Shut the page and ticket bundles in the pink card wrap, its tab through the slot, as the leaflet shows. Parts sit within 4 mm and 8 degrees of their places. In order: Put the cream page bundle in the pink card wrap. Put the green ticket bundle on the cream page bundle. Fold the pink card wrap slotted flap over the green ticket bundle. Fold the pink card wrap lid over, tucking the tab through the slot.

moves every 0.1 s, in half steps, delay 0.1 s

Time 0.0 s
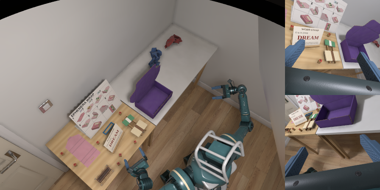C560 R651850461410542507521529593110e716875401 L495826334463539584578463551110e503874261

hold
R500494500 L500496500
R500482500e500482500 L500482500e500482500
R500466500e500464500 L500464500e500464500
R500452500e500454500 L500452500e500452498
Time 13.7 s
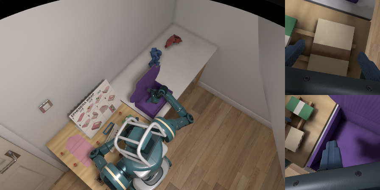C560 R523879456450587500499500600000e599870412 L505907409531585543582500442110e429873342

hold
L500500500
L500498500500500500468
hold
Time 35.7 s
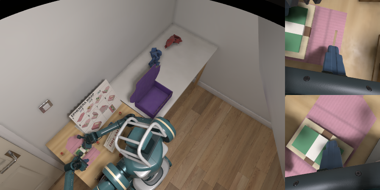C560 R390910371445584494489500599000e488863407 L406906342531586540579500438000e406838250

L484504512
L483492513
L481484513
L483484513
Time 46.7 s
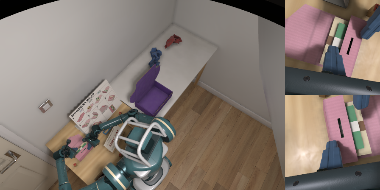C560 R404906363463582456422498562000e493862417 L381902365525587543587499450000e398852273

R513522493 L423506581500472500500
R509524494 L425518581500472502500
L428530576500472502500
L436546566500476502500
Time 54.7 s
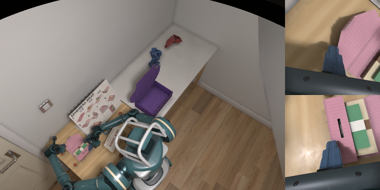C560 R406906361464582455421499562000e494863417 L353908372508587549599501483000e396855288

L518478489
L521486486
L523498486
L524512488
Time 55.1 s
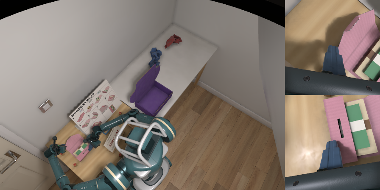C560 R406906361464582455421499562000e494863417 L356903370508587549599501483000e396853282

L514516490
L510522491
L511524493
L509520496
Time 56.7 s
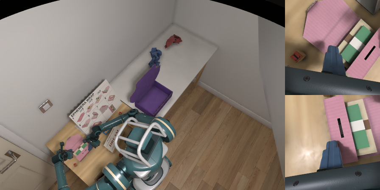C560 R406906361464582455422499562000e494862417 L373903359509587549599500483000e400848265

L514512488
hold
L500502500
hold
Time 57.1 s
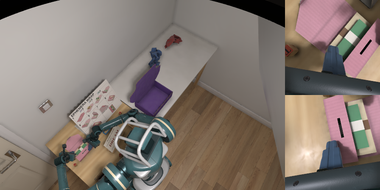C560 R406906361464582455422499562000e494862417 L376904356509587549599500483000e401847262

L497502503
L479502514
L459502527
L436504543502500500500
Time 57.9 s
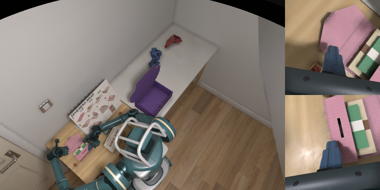C560 R406906361464582456422499562000e494862417 L359906368509586550598499483000e397854280

R504528501 L463526524
R503530503 L483534513
L498538507
L506528500
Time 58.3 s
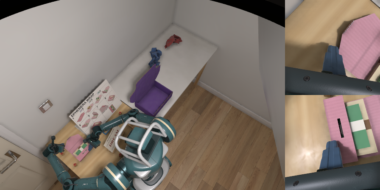C560 R406906361463582455422499562000e494863417 L351911374509586550598499483000e397856293

L510514498
L508502498
L506498499
L506490499
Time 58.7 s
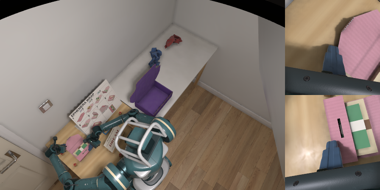C560 R406906361464582455422499562000e494863417 L352914374508586550599500483000e397857292

L507484496
L507480496
L509480496
L511482493
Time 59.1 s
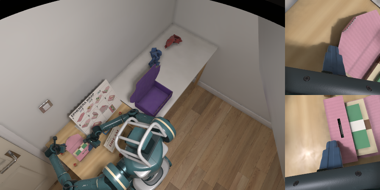C560 R406906361464582455422499562000e494863417 L353910373508586550599501483000e397856289

L511482493
L512482491
L514482488
L513484486
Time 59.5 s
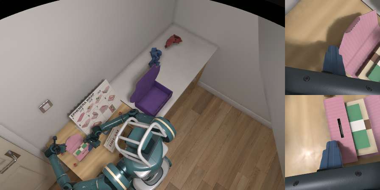C560 R406906361464582455421499562000e494863417 L356905372508586550599501483000e396854285

L511490487
L511498487
L514508488
L516518488
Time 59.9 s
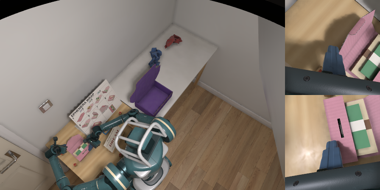C560 R406906361464581455421499562000e494863417 L359902369508586550599500483000e397853281

L514526490
L513526493
L511522495500500500500
L509514494
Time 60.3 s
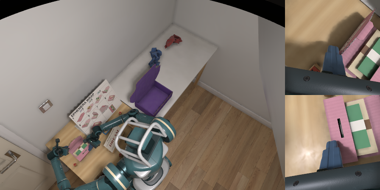C560 R406906361464582455421499562000e494863417 L362906367509586550599500483000e398853277

L508504492
L510490491
L511480493
L514478490
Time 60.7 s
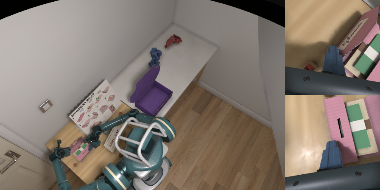C560 R406906361464581455421499562000e494863417 L364907366508586550599500483000e399853274

L517482487
R500524506 L522490482
R498520507 L526498479
R498516507 L529502476
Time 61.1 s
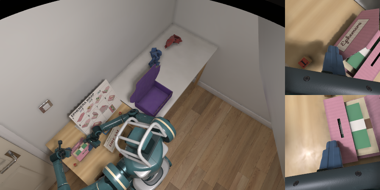C560 R406906361464582455421499562000e494863417 L369902363508586550599501483000e399850269

R498512507 L529506476
L528514479
L524516482
L514512488
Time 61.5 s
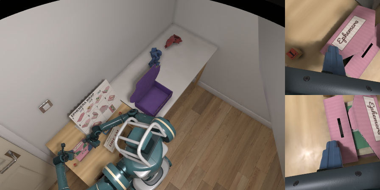C560 R406906361464582455422500562000e494862417 L375903358508586550599500483000e401848262

hold
hold
hold
L501504498
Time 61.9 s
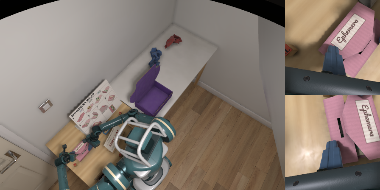C560 R406906361464582455422499562000e494862417 L377904356509586550599500483000e402847261

L505504495
L503506497
hold
L500504500
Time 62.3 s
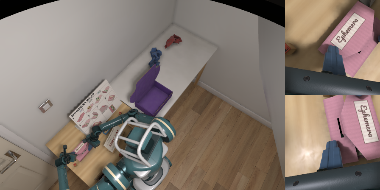C560 R406906361464582455422499562000e494862417 L377905355508586550599500483000e402847260

L500502500
hold
hold
L500502500
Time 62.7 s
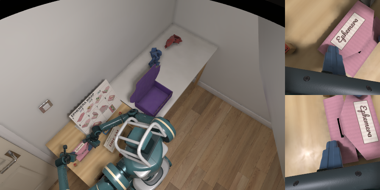C560 R406906361464582455422499562000e494862417 L378905355509586550599500483000e402847260

L502504500
L502508500
L500510500
L500510500
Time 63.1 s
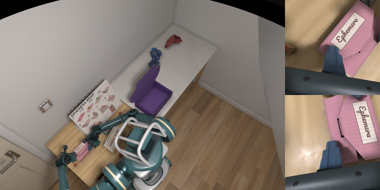C560 R406906361464582455422499562000e494862417 L378906355509586550599500483000e402847260

L500508500
L498508500
L498510500
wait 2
R500506502 L500504500
R500496502 L500494498
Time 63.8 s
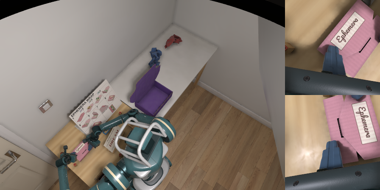C560 R406906361464582456422499562000e494862417 L378906355509586550599500483000e402847260

R503476503 L499476496
R506454507500500500540 L498454492500500500540
R508440508500500500540e500482515 L497440488500500500540
R507434513500500500540 L497432488500500500540
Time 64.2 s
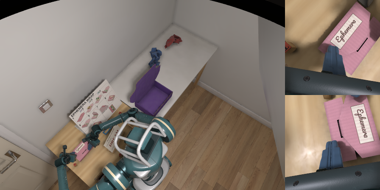C560 R406901362465582456422500562003e493860419 L378902354509586550599500483002e402845259

R510426514500500500540 L496424484500500500540
R513422517500500498540 L498420482500500500540
R512436514500500498535 L498434484500500500537
R506454509 L497454488
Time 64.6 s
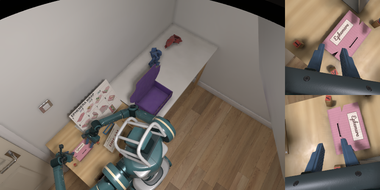C560 R409885365465583456422500562039e493854424 L377886351508586550599500483038e402838255

R503478503 L499476494
hold
R500500500
hold
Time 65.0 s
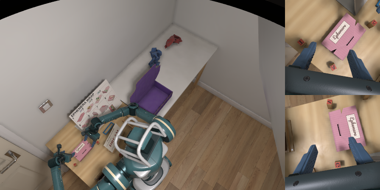C560 R410879366465583456422500562065e493851425 L377879349509586550599500483066e403835254

hold
hold
hold
L502500501
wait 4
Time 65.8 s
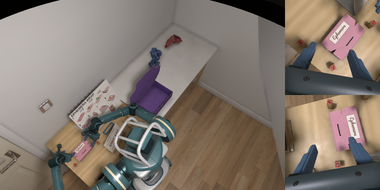C560 R410879366465583456422500562065e493851425 L377879349509586550599500483066e403835254

hold
hold
hold
hold
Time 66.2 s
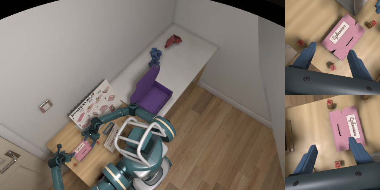C560 R410879366465583456422500562065e493851425 L377879349509586550599500483066e403835254

hold
hold
hold
hold
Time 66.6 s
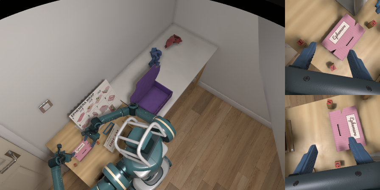C560 R410879366465583456422500562065e493851425 L377879349509586550599500483066e403835254

done
